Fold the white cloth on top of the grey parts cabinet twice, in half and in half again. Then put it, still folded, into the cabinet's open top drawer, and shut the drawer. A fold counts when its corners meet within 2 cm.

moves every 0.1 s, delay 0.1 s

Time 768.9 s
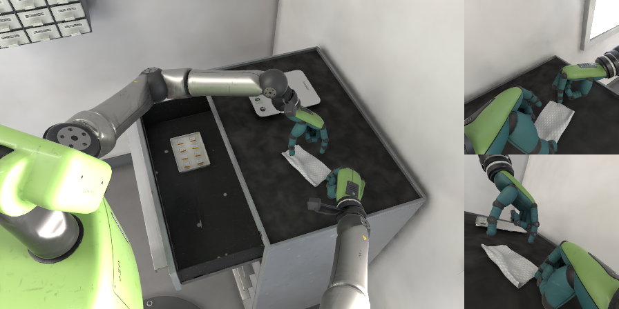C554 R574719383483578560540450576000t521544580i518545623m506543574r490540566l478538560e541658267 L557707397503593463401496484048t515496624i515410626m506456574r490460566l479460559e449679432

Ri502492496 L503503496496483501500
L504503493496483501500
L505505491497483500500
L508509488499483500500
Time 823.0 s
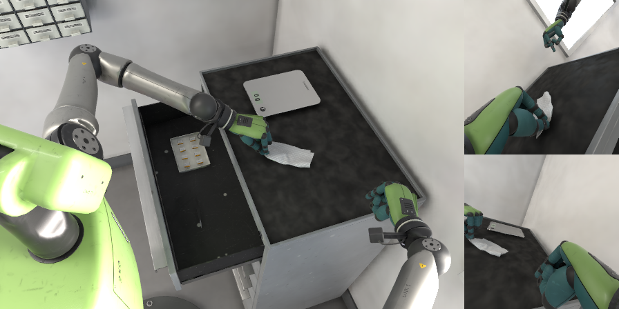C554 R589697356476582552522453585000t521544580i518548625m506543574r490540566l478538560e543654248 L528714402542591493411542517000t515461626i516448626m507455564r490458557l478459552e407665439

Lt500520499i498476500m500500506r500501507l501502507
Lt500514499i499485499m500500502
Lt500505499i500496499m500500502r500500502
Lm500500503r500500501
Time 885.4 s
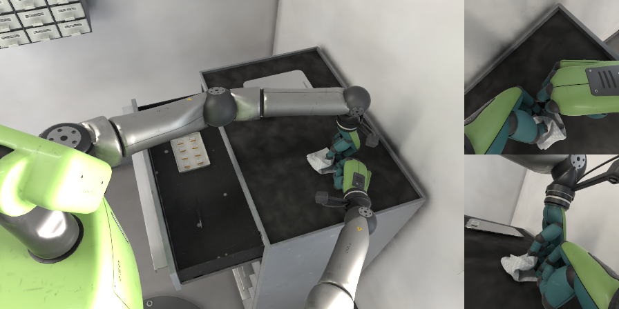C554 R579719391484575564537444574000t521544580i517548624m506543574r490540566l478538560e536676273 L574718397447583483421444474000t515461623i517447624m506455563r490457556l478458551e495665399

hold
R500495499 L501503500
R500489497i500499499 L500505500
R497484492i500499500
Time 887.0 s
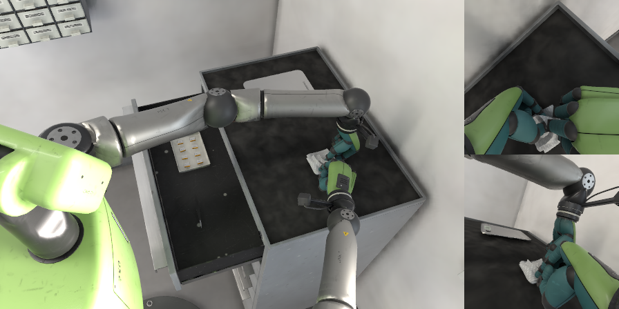C554 R568717388484575564537444574000t521544580i517548624m506543574r490540566l478538560e539674263 L575719397447583484421445473000t515461623i517447624m506455563r490457556l478458551e495666399

R498505499
hold
hold
hold
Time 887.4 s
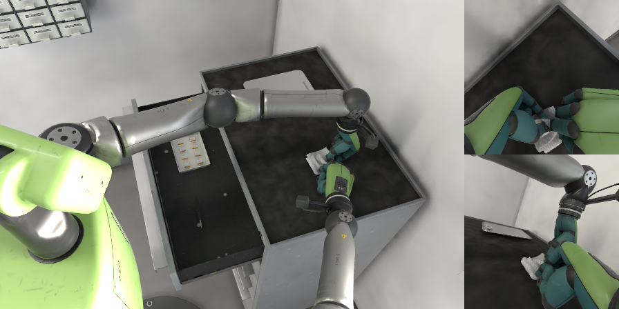C554 R567719388484575565537444574000t521544580i517549625m506543574r490540566l478538560e539675263 L575719397447583484421445473000t515461623i517447624m506455563r490457556l478458551e495666399

hold
Ri500498499 L500496501501500496500t501492498
L501493502503500491500t500496499i500502499m500500502r500501502l501501501
Ri501497499 L504494503504500488500t500505501i499494501m500502504r500502507l501502505
Ri501496499 L508496503504500487500t500511501i499489501m500501507r500502506l500501505
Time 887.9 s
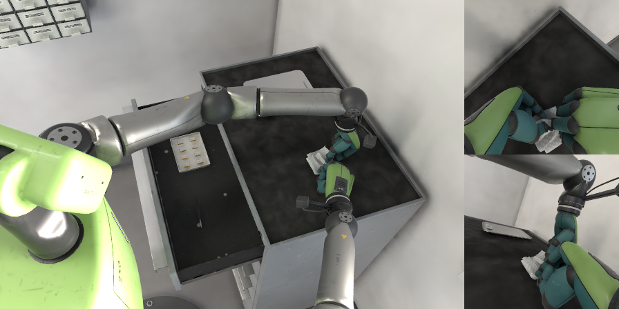C554 R567719388484575564537444574000t521544580i517550625m506543574r490540566l478538560e539675263 L575718397452587486418450472000t515461623i517446624m506455563r490458556l478458551e492667403

Ri501495499 L509498504503500488500t500511501i499488501l500501504
R500501500i500496499 L509499505503499489500i499493501m500500503r500500502e491500511
L511498505503500490500m500500502r500500502l500500502
L511495506503500491500m500500502r500500502l500500502
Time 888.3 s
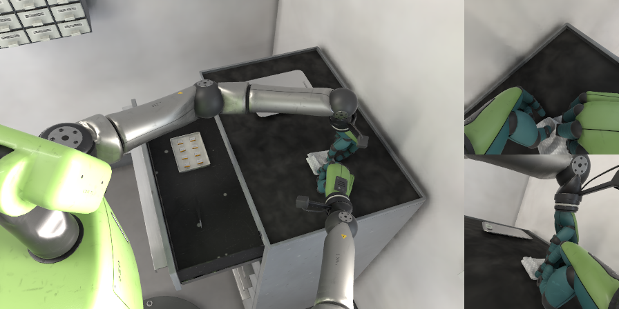C554 R567719388484575564537444574000t521544580i517548625m506543574r490540566l478538560e539675262 L579717399469595491410468470011t515472624i516435625m507456570r490459562l478460557e487668409

L508488508503502490500m500500502r500500502
L504481512504504488500m500500502r500500502
Ri500499500 L499478514504504487500m500500502l501501501
L495480513503504487500
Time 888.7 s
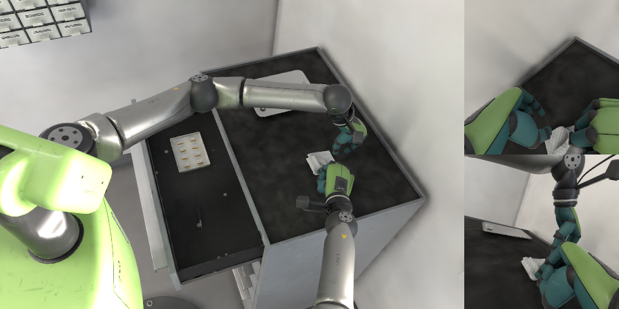C554 R567719388484575565537444574000t521544580i517546624m506543574r490540566l478538560e539675263 L584711403485599497405484471012t515472624i515434626m507457572r490460565l478460559e483667414

L496488508502503492500
Ri500499500
hold
Ri500499500
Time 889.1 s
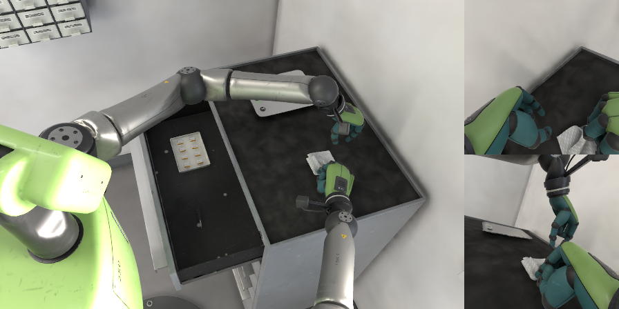C554 R567719388484575565537444574000t521544580i517547624m506543574r490540566l478538560e539675262 L583706407497600501403497475012t515473624i515434626m507456574r490460566l479461560e476667419

hold
hold
hold
L494501500500507499500t500497500i500503500
L488502499500515498500t500497499i500504499
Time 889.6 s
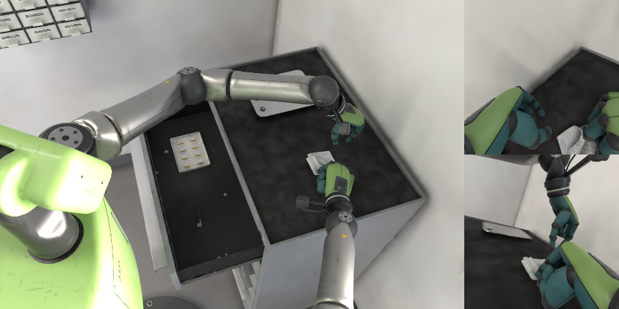C554 R567719388484575564537444574000t521544580i517548624m506543574r490540566l478538560e539675262 L583706406497600501403497476012t515472624i515434626m507456574r490460566l479461560e477667419

Ri500499500 L485503499500517498500t500492498i501508498m500500498r500500498l500499498
L486503497500517498500t499500500i500501500m500500501r499500500l500499500
L487504497499518498500t500498500i500503500m499500500
L487506498499517499500t501495499i501506499m500500498r500500498l500500498
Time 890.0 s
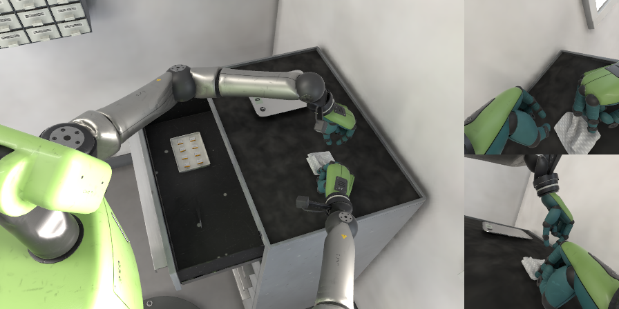C554 R567719388484575565537444574000t521544580i517547624m506543574r490540566l478538560e539675262 L577707405500600502400500502005t515468624i516439625m507457573r490460565l479460559e470670424

L485507497500514499500t500501500i500499500m500500501r500500501l500501500
L482509495500510499500t500502501e483502509
Ri500501500 L481511495i499495501r500500502
L484510495
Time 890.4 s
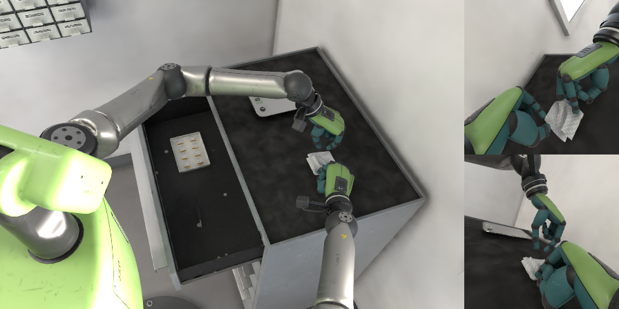C554 R567719388484575565537444574000t521544580i517547624m506543574r490540566l478538560e539675262 L569710403502600501402502521005t515468624i516439625m507457574r490460566l478461559e463672428

L491507496
Ri499502501
hold
hold
hold
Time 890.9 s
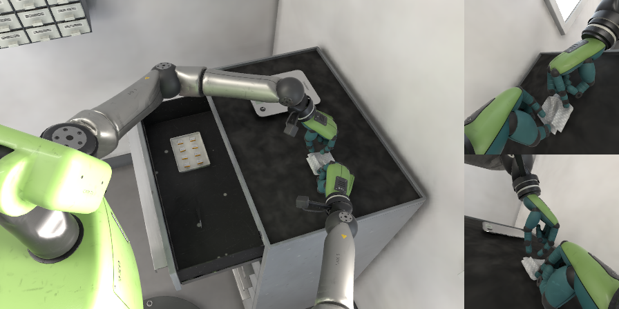C554 R567719388484575564537444574000t521544580i517548624m506543574r490540566l478538560e539675262 L566713402502600501402502521006t515468624i515438625m506456575r490460566l478461559e459673430

L500506499500502500500
L499512499500503499500
L499513499
L500511500
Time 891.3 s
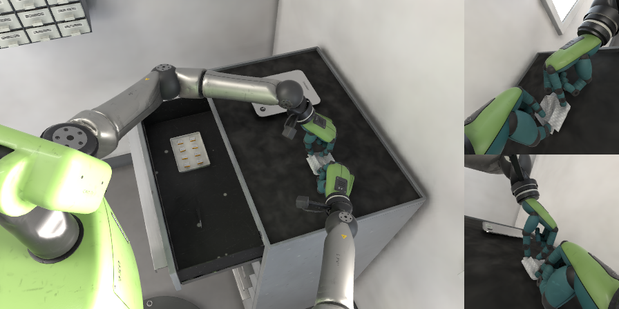C554 R567719388484575564537444574000t521544580i517548625m506543574r490540566l478538560e539675262 L566716402503600501403503523006t515468624i515438625m506456575r490460566l478461559e459674430

L501509500
L501507500
L500504500
hold
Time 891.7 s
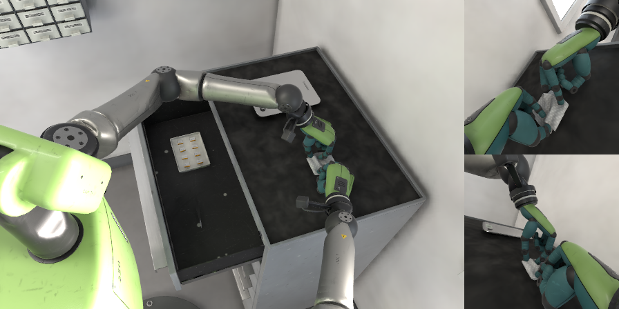C554 R567719388484575564537444574000t521544580i517548625m506543574r490540566l478538560e539675262 L566718401503600501403503523006t515468624i515439625m506456575r490460566l478461559e458675429

hold
L500504501500493500500i500498501
L500504502500485500500
L500504502500482500500
L500504502500482500500
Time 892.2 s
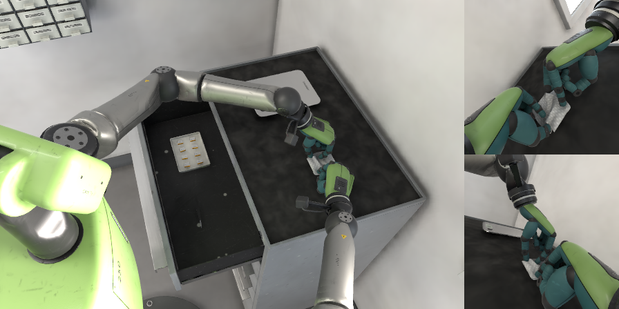C554 R567719388484575564537444574000t521544580i517548625m506543574r490540566l478538560e539675262 L566718402504600501401504509006t515468624i516439625m506457575r490460566l478461559e458676429

L499504502500489500500i499498500
Li499497500
L500503502500499501500
L500503501t500501500i499497501
